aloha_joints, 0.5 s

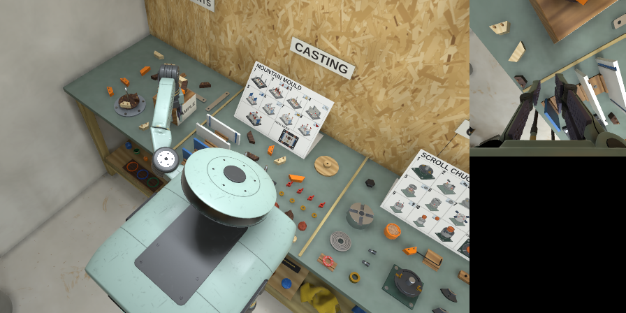R joints -102 109 80 63 76 107 -25, 455 559 157, 0 0 -100, 86 -50 0, 26. Torso joints 605. Base. Camera -249 -265 1318, 49 34 -81, 62 -78 5
[-1.774, 1.908, 1.396, 1.108, 1.335, 1.868, -0.443, 0.22, 0.605, 0.000, 0.000, 0.000]

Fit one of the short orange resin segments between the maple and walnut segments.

[-1.773, 1.907, 1.396, 1.105, 1.335, 1.869, -0.441, 0.22, 0.605, 0.001, -0.051, -0.001]
